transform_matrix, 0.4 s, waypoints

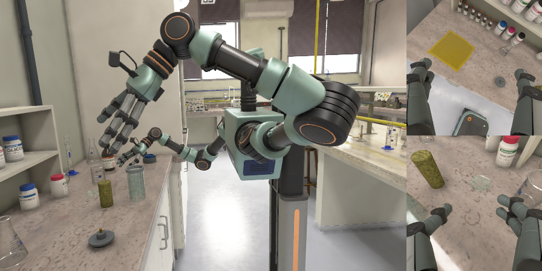R 645 -255 115, 62 55 -56, 68 -73 3, 71, tips 0 -45 146, 12 44 147, -12 44 147. L 444 496 421, 67 12 -73, 39 -89 21, 126, tips 0 75 145, 12 -74 147, -12 -74 147. Base. Camera 267 990 493, -3 -98 -19, -100 4 -4
right matrix: 0.393 0.679 0.620 0.645 0.400 -0.734 0.550 -0.255 0.828 0.032 -0.560 0.115; gripper: 0.071; thumb: 0.000 -0.045 0.146; index: 0.012 0.044 0.147; middle: -0.012 0.044 0.147
left matrix: 0.629 0.394 0.670 0.444 0.432 -0.894 0.121 0.496 0.646 0.213 -0.733 0.421; gripper: 0.126; thumb: 0.000 0.075 0.145; index: 0.012 -0.074 0.147; middle: -0.012 -0.074 0.147
base: 0.000 0.000 0.000

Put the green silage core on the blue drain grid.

right matrix: 0.197 0.927 0.320 0.659 0.503 -0.376 0.778 -0.145 0.841 0.008 -0.540 0.124; thumb: 0.000 -0.044 0.146
left matrix: 0.629 0.394 0.671 0.444 0.431 -0.894 0.121 0.496 0.647 0.213 -0.732 0.421
